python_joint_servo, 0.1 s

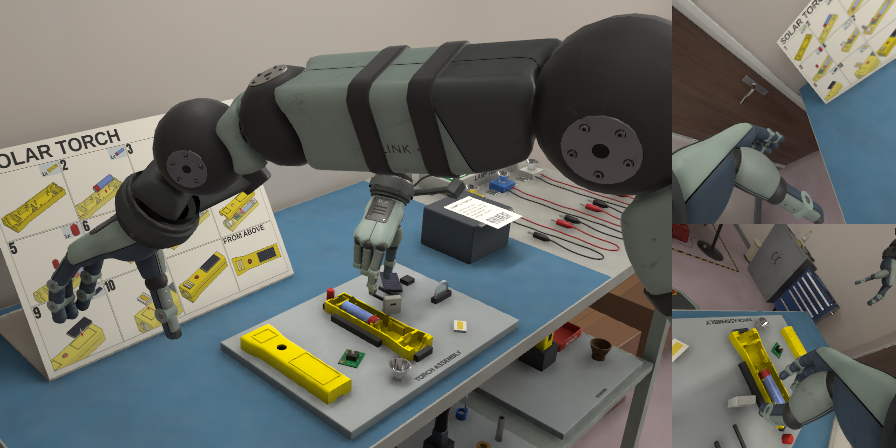R joints 127 35 18 81 -2 -54 -98, 536 -243 75, -1 1 -100, 9 100 0, 23, tips 13 15 105, 13 65 105, 5 36 63, -8 34 56. L joints 147 10 17 80 22 -29 -14, 633 202 243, 0 0 -100, -100 0 0, 81, tips 13 10 103, 18 -89 104, 3 -89 105, -11 -90 102. Torso joints 658. Base. Camera 258 658 602, 33 -84 -43, -93 -38 3
right.servo_j([2.222, 0.607, 0.319, 1.412, -0.039, -0.946, -1.704])
right.gripper.move(0.023)
right.move_thumb(0.013, 0.015, 0.105)
right.move_index(0.013, 0.065, 0.105)
right.move_middle(0.005, 0.036, 0.063)
right.move_ring(-0.008, 0.034, 0.056)
left.servo_j([2.561, 0.171, 0.288, 1.395, 0.377, -0.501, -0.250])
left.gripper.move(0.081)
left.move_thumb(0.013, 0.010, 0.103)
left.move_index(0.018, -0.089, 0.104)
left.move_middle(0.003, -0.089, 0.105)
left.move_ring(-0.011, -0.090, 0.102)
torso.move(0.658)
base.move(0.000, 0.000, 0.000)

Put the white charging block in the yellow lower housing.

right.servo_j([2.326, 0.694, 0.308, 1.595, 0.067, -0.674, -1.526])
right.gripper.move(0.024)
right.move_thumb(0.013, 0.014, 0.105)
left.servo_j([2.560, 0.172, 0.288, 1.396, 0.377, -0.499, -0.250])
